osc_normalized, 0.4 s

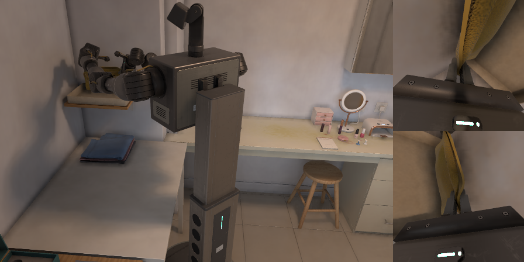R 739 5 507, 81 9 -58, 54 -51 67, 9. L 859 132 507, 68 -20 -70, -54 50 -67, 9. Base. Camera -945 822 1062, 68 -57 -46, -63 -77 3

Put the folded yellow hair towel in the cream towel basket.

[-0.055, 0.049, -0.036, 0.004, 0.011, 0.005, 0.89, -0.056, 0.054, -0.037, 0.014, 0.008, 0.004, 0.90, 0.000, 0.000, 0.000]
